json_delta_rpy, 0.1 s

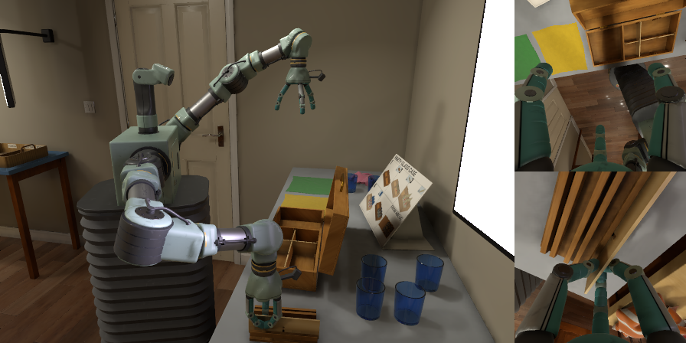R 351 -459 48, 0 0 -100, -24 -97 0, 0, tips 0 -9 146, 5 4 145, -5 4 146. L 559 142 507, 0 0 -100, 0 -100 0, 142, tips 0 82 147, 71 -41 147, -71 -41 147. Base. Camera 260 -1186 670, 10 95 -29, 99 -11 -1

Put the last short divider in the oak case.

{"right": {"position": {"x": 0.4, "y": -0.2, "z": 3.0}, "grip": 0.24}}
